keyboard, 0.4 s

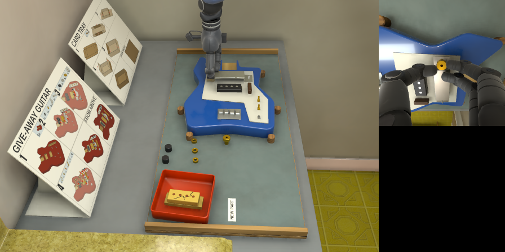R 44 828 1203, 1 100 0, 15 0 99, 12, tips 0 -21 159, 15 18 160, -15 10 160. Base. Camera 911, -3 67 74, 100 5 0

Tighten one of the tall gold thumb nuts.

> a2 s3 e24 x12 thumb 0 7 -3 index 0 -5 -2 middle 0 -1 -2
